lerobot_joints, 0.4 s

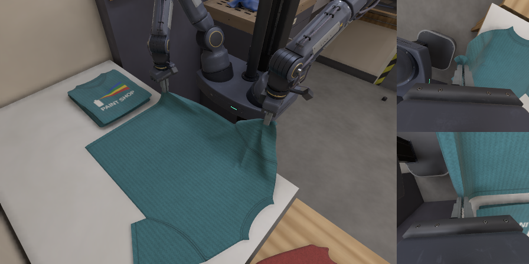R joints 19 18 22 127 -41 45 -56, 343 -225 76, 0 -1 -100, 100 1 0, 4. L joints -4 -7 -6 126 -23 63 -65, 293 274 181, 0 0 -100, 96 27 0, 3. Torso joints 482. Base. Camera 867 484 756, -48 -45 -75, -69 73 0
{"right_j1.pos": 19.2, "right_j2.pos": 18.4, "right_j3.pos": 22.3, "right_j4.pos": 126.9, "right_j5.pos": -40.7, "right_j6.pos": 44.8, "right_j7.pos": -56.5, "right_grip.pos": 4, "left_j1.pos": -3.6, "left_j2.pos": -7.1, "left_j3.pos": -5.5, "left_j4.pos": 125.7, "left_j5.pos": -23.4, "left_j6.pos": 62.8, "left_j7.pos": -64.9, "left_grip.pos": 3, "t1.pos": 482.0, "forward.pos": 0.0, "left.pos": 0.0, "turn_left.pos": 0.0}

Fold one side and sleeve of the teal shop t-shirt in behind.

{"right_j1.pos": 18.8, "right_j2.pos": 20.2, "right_j3.pos": 22.6, "right_j4.pos": 122.6, "right_j5.pos": -39.9, "right_j6.pos": 47.3, "right_j7.pos": -57.9, "right_grip.pos": 0, "left_j1.pos": -4.7, "left_j2.pos": 0.6, "left_j3.pos": -5.1, "left_j4.pos": 115.7, "left_j5.pos": -22.5, "left_j6.pos": 65.3, "left_j7.pos": -73.3, "left_grip.pos": 0, "t1.pos": 482.0, "forward.pos": 0.1, "left.pos": 0.2, "turn_left.pos": 0.0}
